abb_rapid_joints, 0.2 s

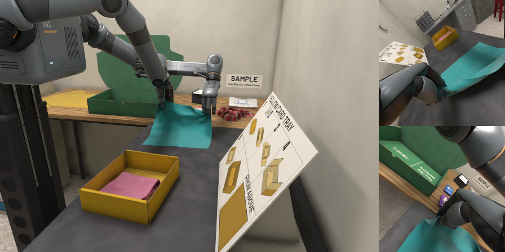R joints 114 -2 -125 81 19 6 103, 384 298 116, 1 0 -100, 5 100 0, 0, tips 17 38 125, 24 51 125, 6 50 126, -13 47 121. L joints 37 41 -17 54 -97 90 86, 592 260 105, 1 0 -100, 3 100 0, 0, tips 17 -43 122, 24 -57 124, 6 -55 123, -13 -52 121. Torso joints 704. Base. Camera 680 -813 444, -14 92 -35, 99 16 1
T_ROB_R: MoveAbsJ [114.2,-2.1,-125.2,80.8,19.3,5.6,103.4], vmax, fine, tool0;
T_ROB_R: g_MoveTo 0.0;
T_ROB_R: Set_thumb [16.6,38.2,125.0];
T_ROB_R: Set_index [23.8,50.9,125.1];
T_ROB_R: Set_middle [5.6,50.3,126.1];
T_ROB_R: Set_ring [-12.6,47.1,121.1];
T_ROB_L: MoveAbsJ [37.3,40.6,-17.2,53.6,-96.9,90.0,85.8], vmax, fine, tool0;
T_ROB_L: g_MoveTo 0.0;
T_ROB_L: Set_thumb [16.8,-42.5,121.5];
T_ROB_L: Set_index [24.4,-57.4,124.2];
T_ROB_L: Set_middle [5.6,-55.3,123.0];
T_ROB_L: Set_ring [-13.0,-52.4,121.0];
Set_torso [704.3];
Set_base [0.0,0.0,0.0];

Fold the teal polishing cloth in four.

T_ROB_R: MoveAbsJ [112.3,1.2,-123.9,83.7,17.4,3.8,101.9], vmax, fine, tool0;
T_ROB_R: Set_thumb [18.8,61.5,116.2];
T_ROB_R: Set_index [22.9,37.2,119.5];
T_ROB_R: Set_middle [5.6,42.3,122.1];
T_ROB_R: Set_ring [-13.0,47.0,121.2];
T_ROB_L: MoveAbsJ [37.5,40.1,-17.8,53.8,-97.3,89.7,86.5], vmax, fine, tool0;
T_ROB_L: Set_thumb [19.2,-55.3,116.1];
T_ROB_L: Set_index [23.5,-47.7,120.8];
T_ROB_L: Set_middle [5.6,-53.4,121.9];
T_ROB_L: Set_ring [-13.1,-52.3,121.0];
